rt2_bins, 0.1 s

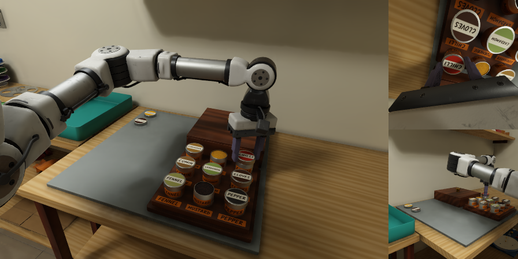R 642 -349 949, 0 0 -100, -52 85 0, 52. Base. Camera 104 -367 1302, 84 26 -48, 32 -94 5

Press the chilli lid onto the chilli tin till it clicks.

0 128 128 126 128 128 128 174 128 128 128
